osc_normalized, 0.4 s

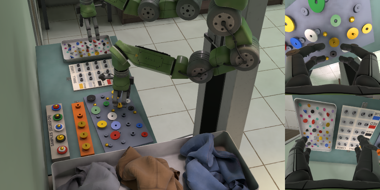R 394 -419 164, 0 0 -100, 0 100 0, 126, tips 18 -74 147, 18 74 147, -18 74 147, -18 -74 147. L 384 -11 46, 1 -1 -100, -51 -86 0, 34, tips 18 25 130, 18 -25 130, -18 -25 130, -18 25 130. Base. Camera 803 1208 1174, -30 -70 -65, -92 38 0

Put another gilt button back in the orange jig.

[0.000, 0.000, 0.000, 0.000, 0.000, 0.000, -1.00, 0.000, 0.000, 0.000, 0.000, 0.000, 0.000, 0.000, 0.000, 0.000, 0.000, 0.000, 0.000, -0.026, -0.006, -0.002, 0.000, 0.000, 0.000, 0.46, 0.000, 0.000, 0.000, 0.000, 0.000, 0.000, 0.000, 0.000, 0.000, 0.000, 0.000, 0.000, 0.000, 0.000, 0.000]
